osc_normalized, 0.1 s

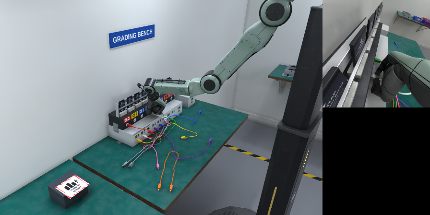R 681 87 96, 28 18 -94, -9 -97 -21, 0, tips 21 41 128, 25 66 132, 8 54 76, -14 52 67. Base. Camera -300 1133 860, 58 -68 -45, -75 -66 2

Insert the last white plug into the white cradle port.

[0.000, 0.000, 0.000, 0.000, 0.000, 0.000, 0.99, -0.002, 0.013, -0.001, 0.004, -0.007, -0.001, 0.000, 0.000, 0.000, 0.000, 0.000, 0.000, 0.000, 0.000, 0.000]
